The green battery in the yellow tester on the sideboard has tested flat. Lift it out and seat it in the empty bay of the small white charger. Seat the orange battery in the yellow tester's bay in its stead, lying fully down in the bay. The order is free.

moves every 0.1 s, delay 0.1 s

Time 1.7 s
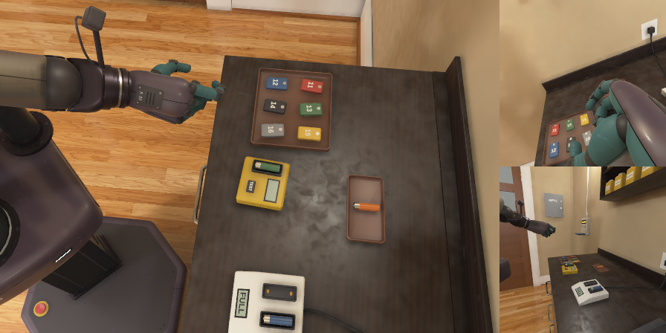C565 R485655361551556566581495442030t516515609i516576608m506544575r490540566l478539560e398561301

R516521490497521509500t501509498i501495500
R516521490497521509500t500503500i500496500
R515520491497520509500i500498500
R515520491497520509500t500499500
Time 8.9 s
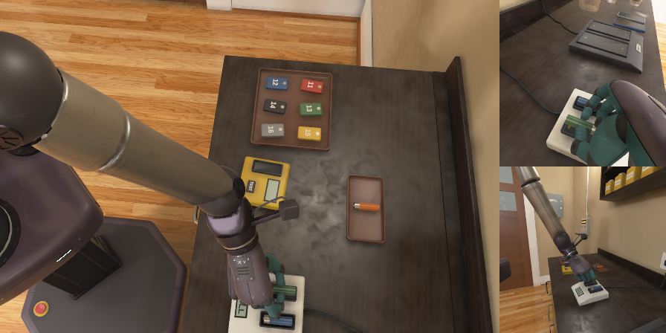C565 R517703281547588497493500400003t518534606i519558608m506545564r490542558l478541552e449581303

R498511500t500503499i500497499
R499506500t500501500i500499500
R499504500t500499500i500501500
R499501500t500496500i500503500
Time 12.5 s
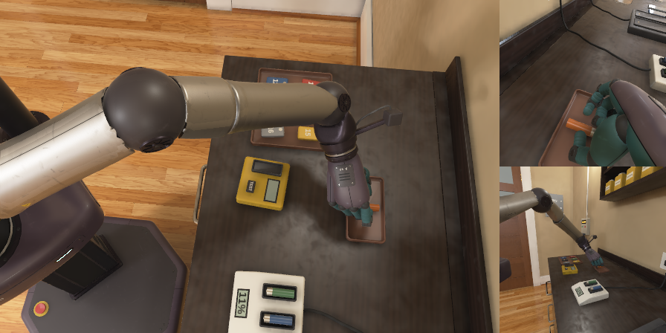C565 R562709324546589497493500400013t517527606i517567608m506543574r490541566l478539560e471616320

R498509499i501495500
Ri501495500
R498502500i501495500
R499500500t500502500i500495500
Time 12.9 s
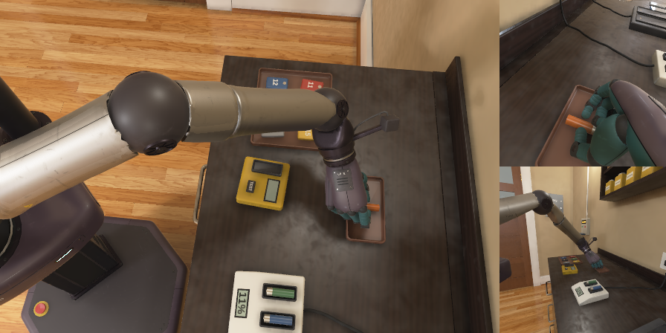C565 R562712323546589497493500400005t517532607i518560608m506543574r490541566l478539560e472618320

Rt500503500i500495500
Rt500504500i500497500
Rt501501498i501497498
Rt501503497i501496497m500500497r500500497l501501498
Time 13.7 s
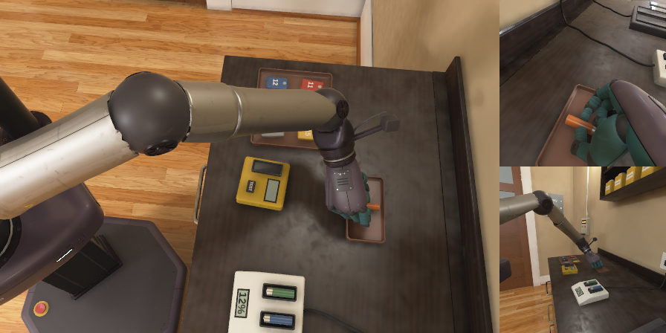C565 R562713323546589497493500400002t518533607i518558608m506543571r490541563l479540557e472618320

R498498500m500500497r500500497l500500498
R498494500
R498489500m500500497r500501497l500501498
R498482500
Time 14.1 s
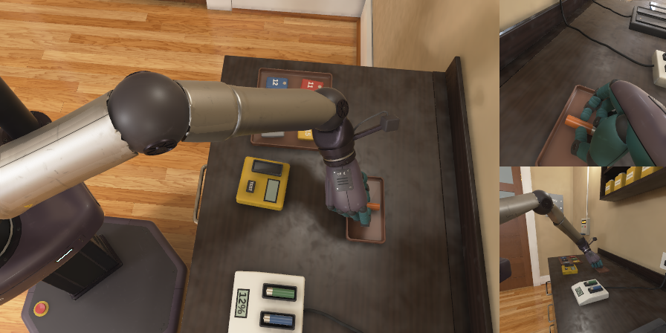C565 R562712323546589497493500400002t517533607i519557609m506543568r490541560l479540555e472618320

R496476501
R488468505500501500500m500501498r500501499l500501499
R477463509500502500500e484469504
R460468515500503500500
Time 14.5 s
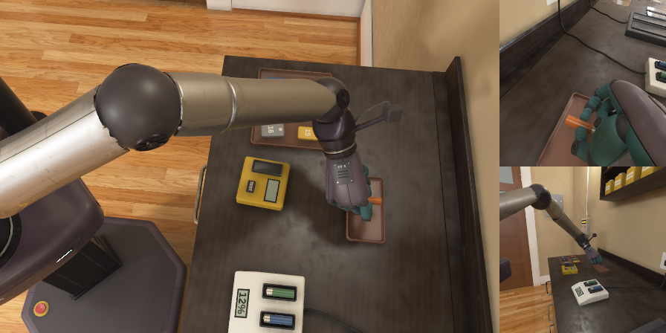C565 R560704324546589497492500400003t517533607i519557609m506544565r490542558l478541553e470613319

R448478520
R439489523500503500500
R437495524499503500500
R436499524499504500500
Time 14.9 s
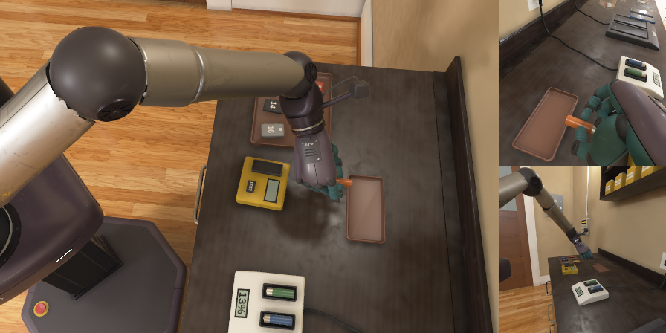C565 R543697331546589496489501401003t517533607i519557609m506544564r490542558l478542553e462600321

R436500524e478481515
R439503524500503501500e480485515
R444506521
R457513516500502501500
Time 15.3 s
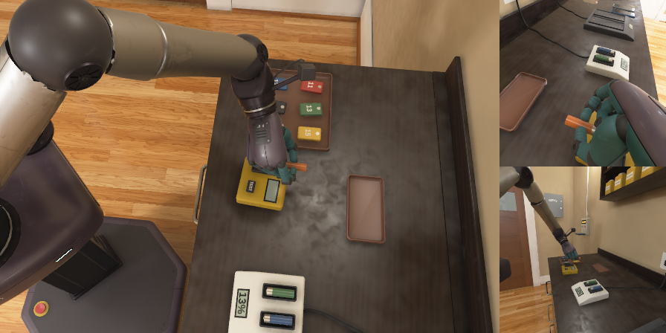C565 R522697339546589493486500401003t517533607i519557609m506544564r490542558l478542553e454592326

R471517510
R485514505500501500500
hold
hold
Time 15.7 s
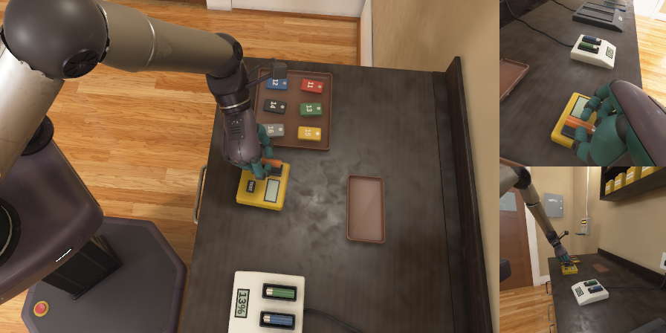C565 R513702343546589493485500401003t517533607i519557609m506544564r490542558l478542553e452592330

hold
R499506499500501501500
R499513498
R499516498
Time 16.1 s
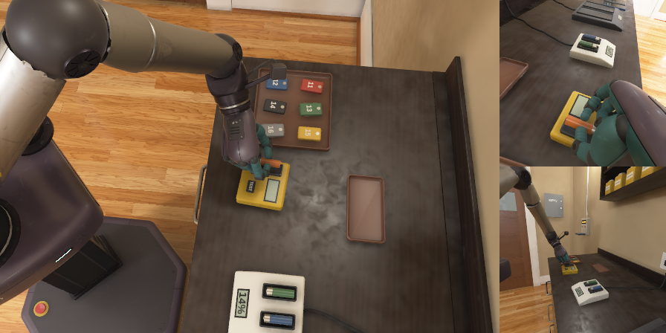C565 R513703343545589492484500401003t517533607i519557609m506544564r490542558l478542553e453593330

R499513499t500503498i501496497
R499507499t500501499i500499499
Rt500499500i500501500
R499501499t500496500i500503500
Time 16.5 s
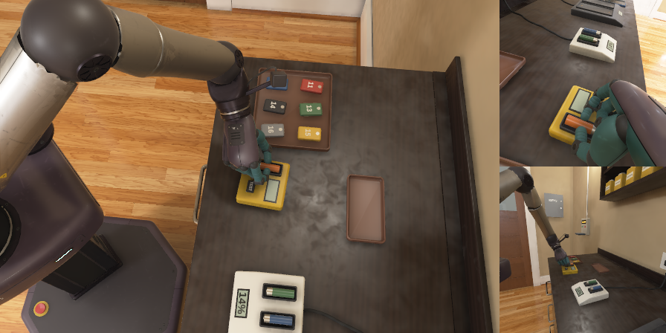C565 R513707343545589492484500401003t518533607i519558608m506544564r490542558l478542553e455596331

Rt500495501i500504500
hold
hold
Rt499497501
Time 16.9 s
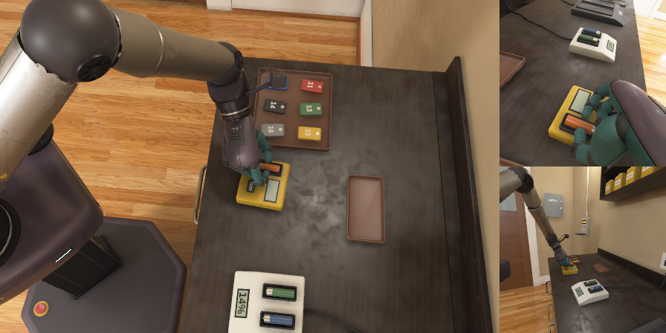C565 R512707342545589492484500401008t518530607i519561608m506544564r490542558l478542553e455596331

hold
R499495500t499497501
R499486500
R498473502t498487500i498514499m500499505r500498503l500500502
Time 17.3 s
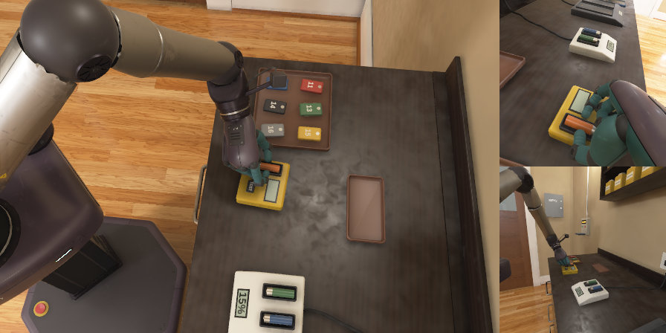C565 R512707342545589492484500401010t517528607i518562608m506544564r490542558l478542553e455596331

R496460504t499490501m500500506r500497504l501497503
R491452509t499493500m500500506r500499506l500499503e479475492
R486447515t500500499m500500505l500500503e476474494
R484451518m500499504r500501503l500500503e476478496
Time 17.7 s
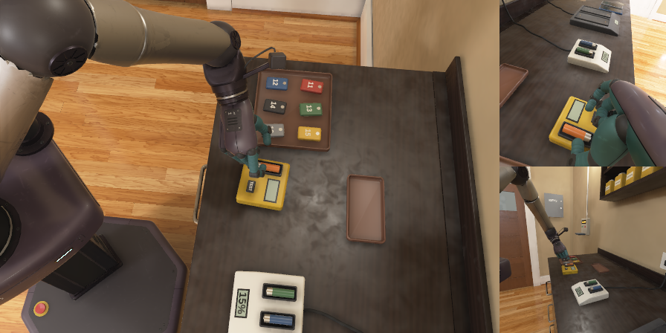C565 R511694344545589493484500401027t516518608i517575607m506544570r490540563l478540556e450589328

R485459518r500500502l500500502e481484498
R488472513r500500502
Rl501500501
R497494502
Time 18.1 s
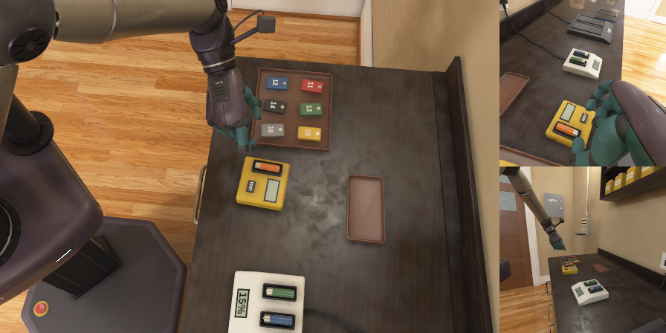C565 R506681350545589492484500401026t516519607i517576607m506543574r490540566l478540558e443583327

hold
Rl500499501
hold
hold
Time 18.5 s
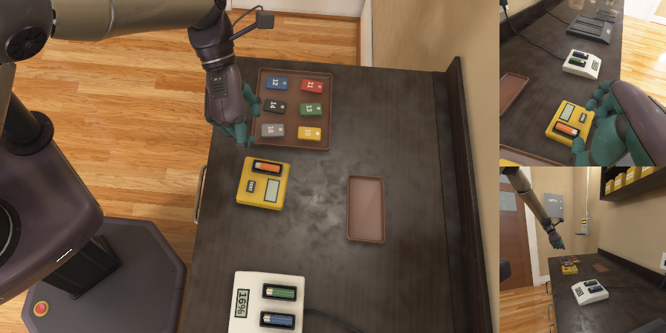C565 R506680350545589492484500401026t516519607i517576607m506543574r490540566l479540559e442582327

hold
hold
hold
hold
